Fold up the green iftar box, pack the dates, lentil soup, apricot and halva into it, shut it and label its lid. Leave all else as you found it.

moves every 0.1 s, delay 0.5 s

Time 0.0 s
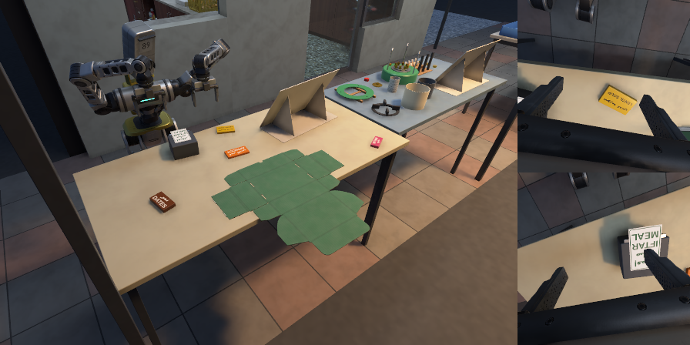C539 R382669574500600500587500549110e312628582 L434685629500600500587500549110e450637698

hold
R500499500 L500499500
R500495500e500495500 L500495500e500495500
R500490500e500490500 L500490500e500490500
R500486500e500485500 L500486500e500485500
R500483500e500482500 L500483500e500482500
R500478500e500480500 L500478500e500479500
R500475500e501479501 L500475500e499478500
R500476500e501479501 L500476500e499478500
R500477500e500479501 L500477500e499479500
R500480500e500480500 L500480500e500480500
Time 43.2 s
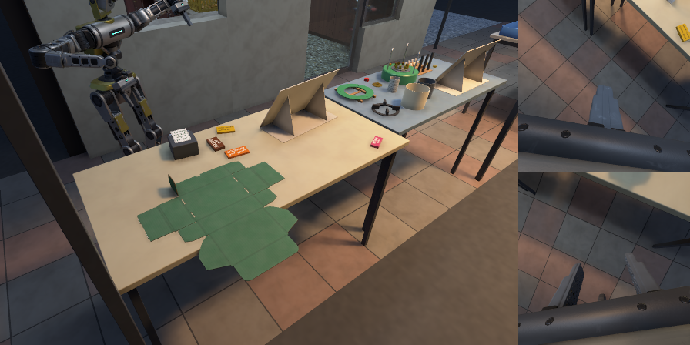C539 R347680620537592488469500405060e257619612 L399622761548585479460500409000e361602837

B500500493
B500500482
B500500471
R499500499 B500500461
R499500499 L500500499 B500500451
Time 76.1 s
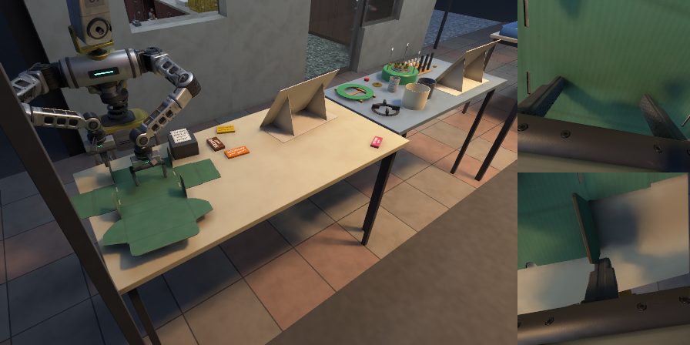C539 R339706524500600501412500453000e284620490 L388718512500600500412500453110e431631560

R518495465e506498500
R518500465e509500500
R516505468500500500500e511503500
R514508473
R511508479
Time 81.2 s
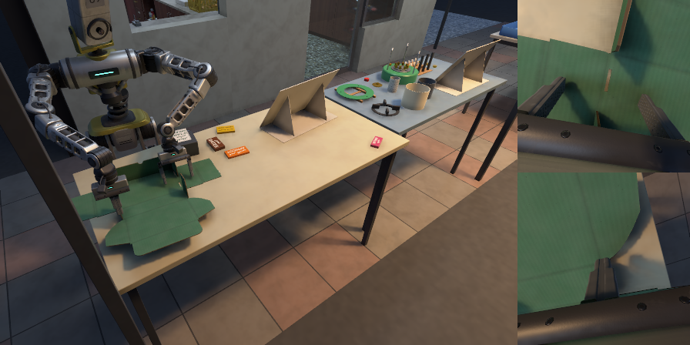C539 R379705450510597480411500454000e314630496 L418716511517593466411499454105e447627578

R487486527491500495500
R486491530491500495500
R486497531492500496500
R486502531492500496500
R487507527493500497500
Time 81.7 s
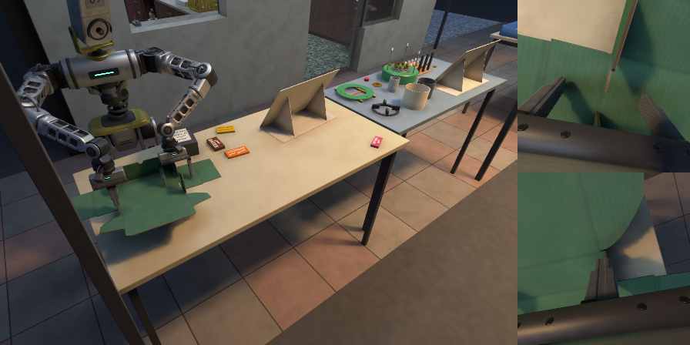C539 R375698458513596474411499454000e304623492 L418716511517593466411499454105e447628578

R489512522495500498500
R492515515498500499500
R495517509500500500500
R497516504
R498515501502500501500
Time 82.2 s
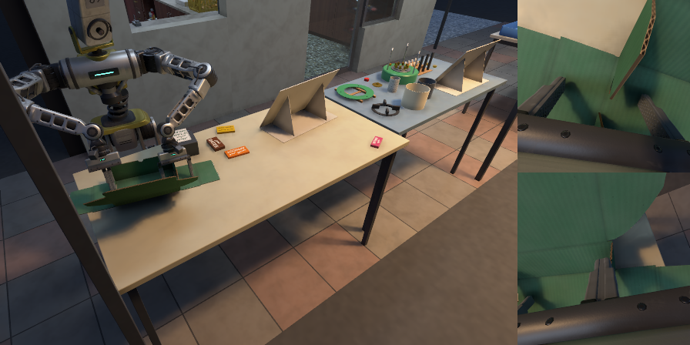C539 R367694473522587457411500454000e291613491 L418716511517593466411499454105e447628578

hold
hold
R496511502506505503500
R495508505508510504500
R494508507504508502500
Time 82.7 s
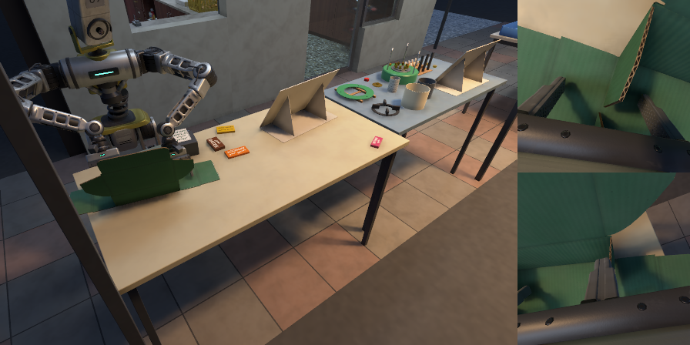C539 R365695479525583451411500454000e289614490 L418715511517593466411499454105e447628578

R494509510499503500500e505501500
R495510510498501500500e505503500
R497510507498500500500
hold
hold
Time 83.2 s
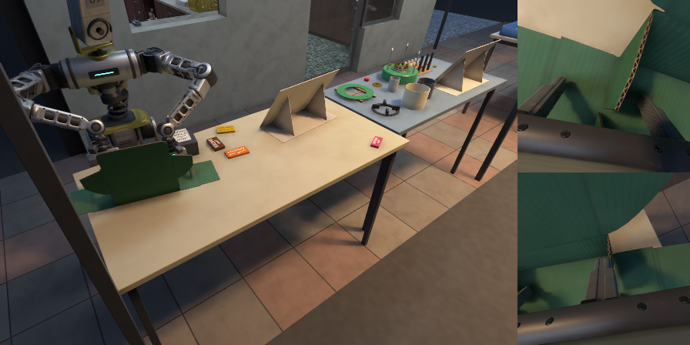C539 R363695480520586453408500462000e290614491 L418716511517593466411500454105e447628578

hold
L498505498499505499465e498499497
L496504495499510499460
L497504496498507499460
L500504497498502499475
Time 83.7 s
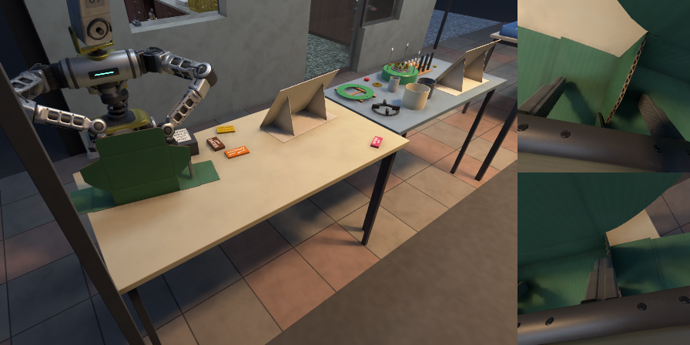C539 R361697484521584450407500462000e291615491 L418716511517593466411500454105e447628578

hold
L501504498499500499460
hold
hold
hold
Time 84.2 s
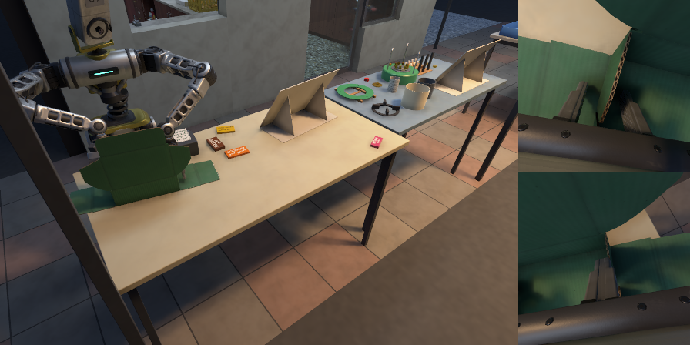C539 R361697484521584450407500462000e292615491 L416715510514592465407500462040e446626577

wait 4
R487494502504500502500 L502504499
R474485503507500503540
R466489498510500504540
R461500493511500505540
R459505490512501505531e459496506
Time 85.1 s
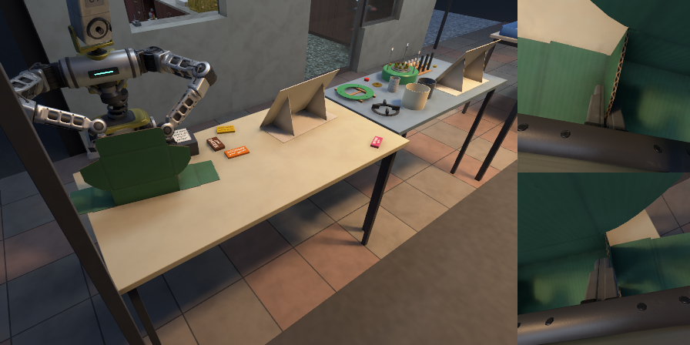C539 R361697484521584450407500462000e292615491 L416715510514592465407500463003e446626577

R459505489512500504500
R459505489512500504500e458509510
R458506489512500505500e463512510
R458506489512500505500
R460506489511500505500
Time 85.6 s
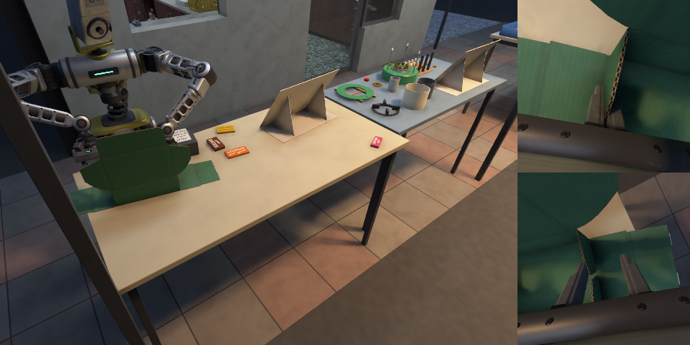C539 R347693484515591462407500462047e276611491 L416715510514592465407500463003e446626577

R462513491510500504500
R465520491508500504500e483515508
R466524490507500504500e485517507
R469522491507500503500e490512505
R481513494
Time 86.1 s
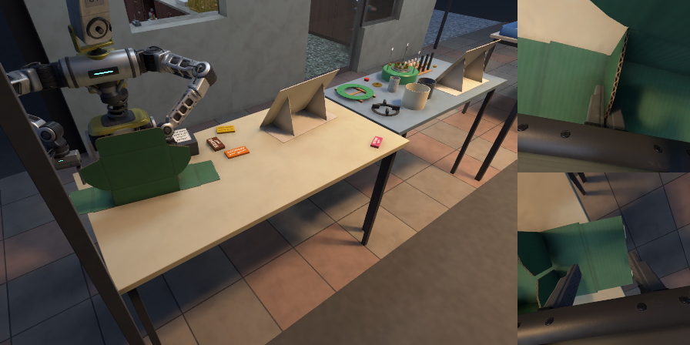C539 R324696478508598483407501463068e255613496 L416715510514592465407500463003e446626577

hold
R500501499
hold
hold
Re498506501
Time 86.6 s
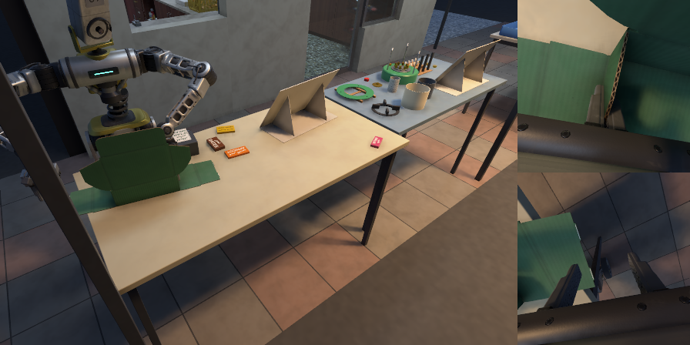C539 R305706473501600499407500463068e245620500 L416715510514592465407500463003e446626577

Re495512502
R501500500e495516503 Le500504501
Re495515504
Re497514503
Re496514504
Re497516504
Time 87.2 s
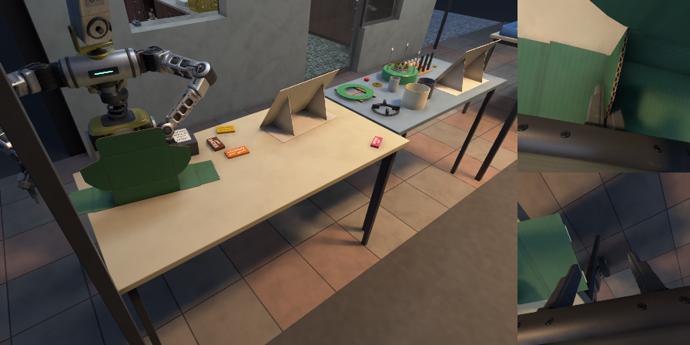C539 R303707472500600500407500463068e245621501 L416715510514592465407500463003e446626577

Re497514504
Re498511503
hold
hold
hold
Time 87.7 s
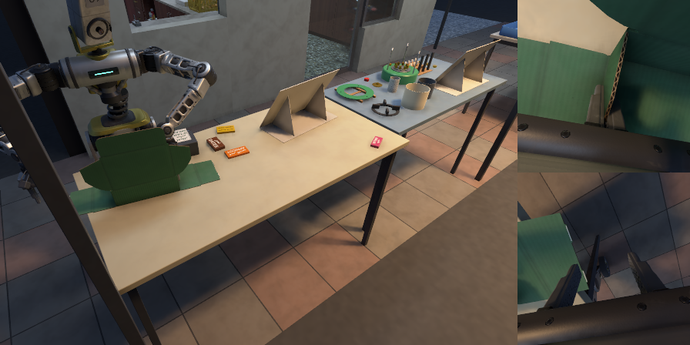C539 R304707472500600500407500463068e242629503 L416715510514592465407500463003e446626577

R498517499
R496531498
R497526499
R501513499
R502508500
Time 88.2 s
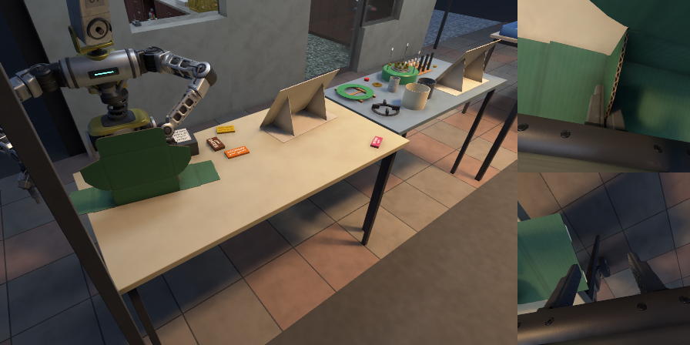C539 R303707472500600500407500463068e241634504 L416715510514592465407500463003e446626577

R502508500
R504505501
R506501502
R506500502
R506499501
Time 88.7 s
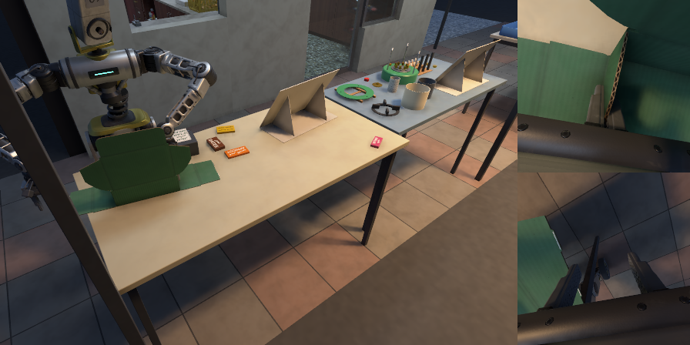C539 R303716472500600500407500463068e243637504 L416715510514592465407500463003e446626577

R504495501
R503489501
R505485501501500498500
R507483502502500495500
R509481503503499494500
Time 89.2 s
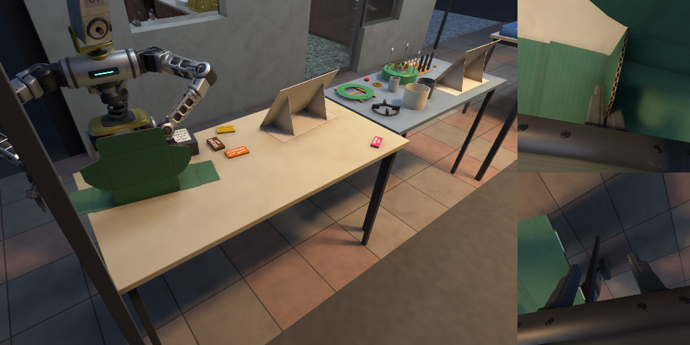C539 R305718472500600500407500463068e244638503 L416715510514592465407500463003e446626577

R512480504503499493500
R517481506503500493500
R520483507503500493500
R523485508503500493500
R524490508502500492500
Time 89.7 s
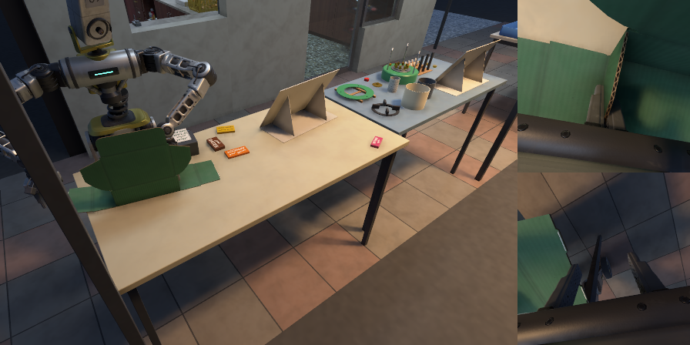C539 R306713473502600501407502463067e243637503 L416715510514592465407500463003e446626577

R524499507500500490500
R522509504498500487500
R518517501497499485500
R514519498496499485500
R509511497496499487500
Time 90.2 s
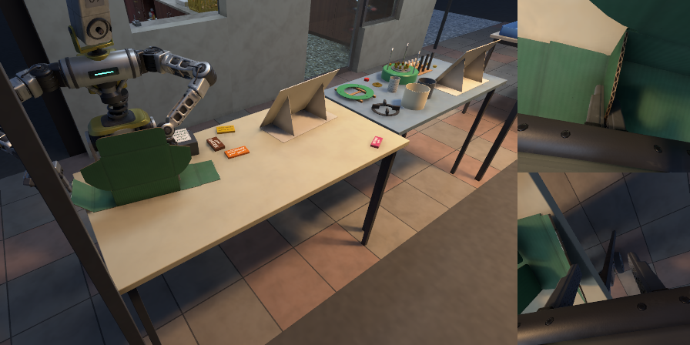C539 R313703476514599506408515463068e242635504 L416715510515592465407500462003e446626577

R506501497496499490500
R506496498496499491500
R507496499497498491500
R510496500498497488500
R512496501498496485500
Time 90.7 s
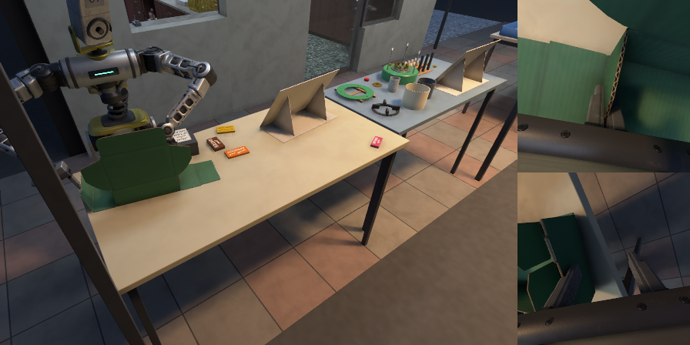C539 R323707478537593503415535461068e240638506 L416715510515592465407500462003e446626577

R513495501498496484500
R514495502499496484500
R515496502499496485500
R515497502499495486500
R516497502498495487500
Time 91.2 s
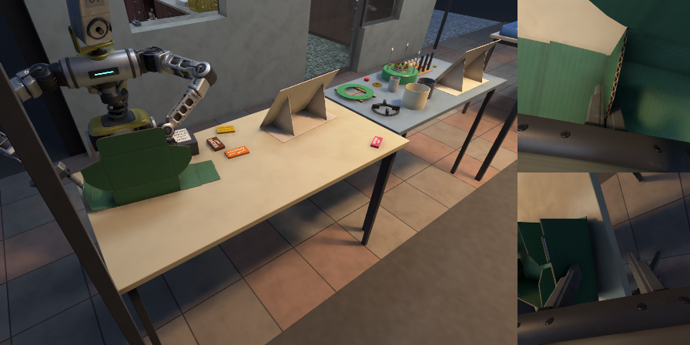C539 R327706477555584500425549456068e236638509 L417715510515592465407500462003e446626577

R517497503498495487500
R522496505499495486500
R526495507500494487500
R525495508500496492500
R521495507500500498500
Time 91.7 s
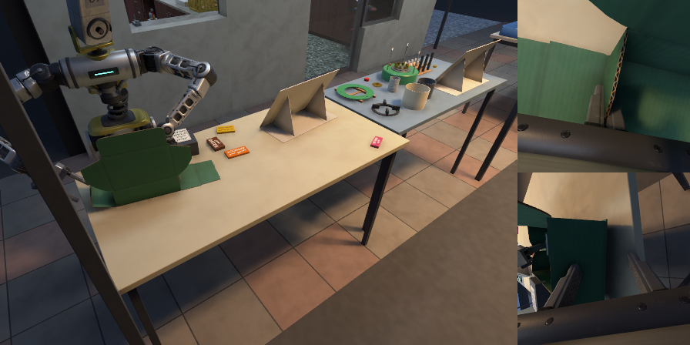C539 R334704479577564504446567449068e235642511 L417715510515592465407500462003e446626577

R516497506498502504500
R512498505497504508500
R509498504497505509500e505479487
R508498504497504509500e507478486
R507498503498503508500e508482488
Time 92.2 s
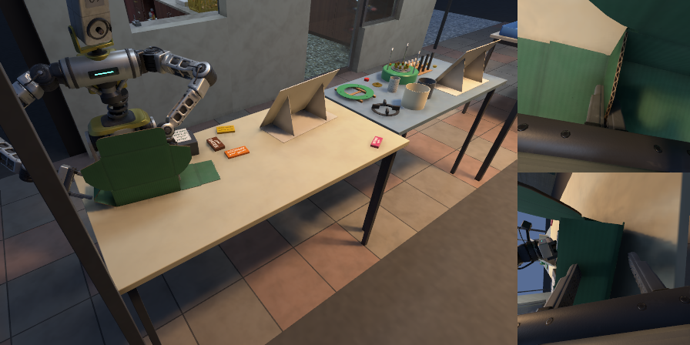C539 R346701482588545511467577445068e239651511 L417715510515592465407500462003e446626577

R507499503498503506500e507487491
R506500503498503505500e508490492
R506500502498503505500
R506500503499502505500
R506500502499502505500
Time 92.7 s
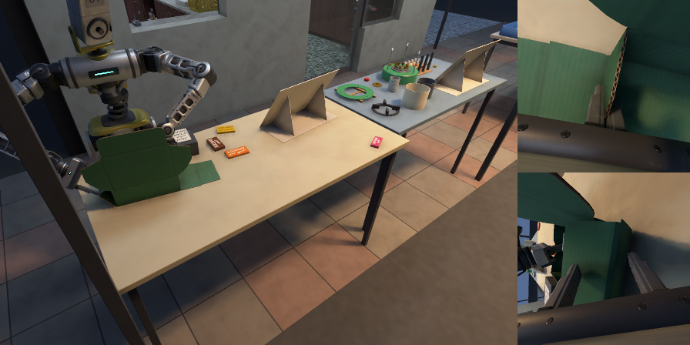C539 R352699485583556502455569443068e242643506 L417715510515592465407500462003e446626577

R506499502498503506500
R506499502498503506500
R509501504498503507500
R512502505497504508500
R513502505497505508500e520504491
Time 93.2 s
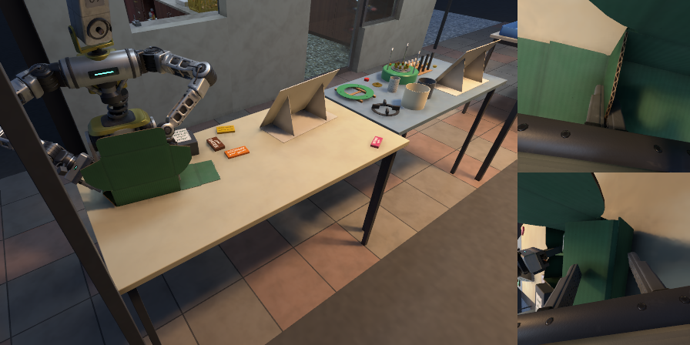C539 R355698487577564496446562444068e246639502 L417715510515592465407500462003e446626577

R511502505497504507500
R507502502498502505500
hold
hold
hold
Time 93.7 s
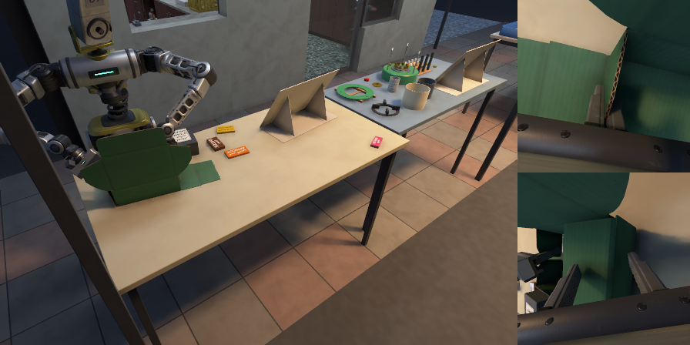C539 R359698489568572488435553445068e252640499 L417715510515592465407500462003e446626577

R500504500498503505500
R499506501496506510489
R500507502496506512500
R499508501496506512500
R499510501496507512500
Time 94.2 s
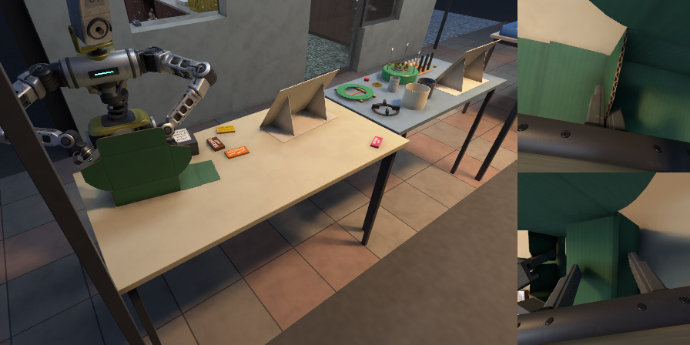C539 R362698490563576484430546446068e257641497 L417715510515592465407500462003e446626577

R499510501496507512500
R498509501496505511500
R496508500496505510488
R496508499497505510500
R496509499497504509500e518500498
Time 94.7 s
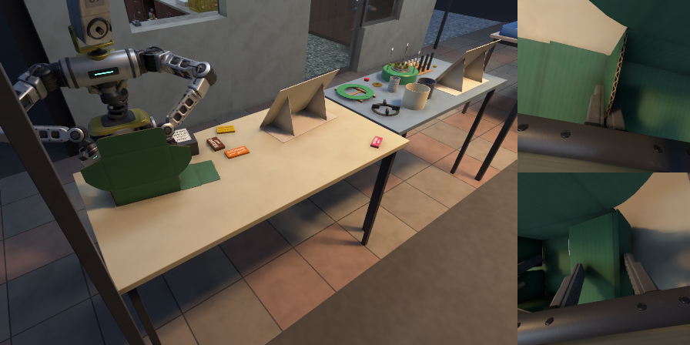C539 R362700491549583474419532450057e265642495 L417715510515592465407500462003e446626577

R495510499497503507500e512498498
R493511497498503506486e507502500
R492512492499502505500e502503501
R493512489499502504485
R496509491
